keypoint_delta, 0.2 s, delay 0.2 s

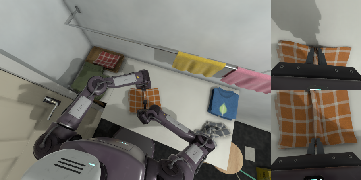R -12 956 154, -1 93 36, 100 0 1, 4. L -15 959 330, 0 100 0, 100 0 1, 11. Base. Camera 988, -8 94 32, 100 9 0

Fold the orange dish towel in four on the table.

R500483501504501499495501499 L499484500491500500511500500 B500500500
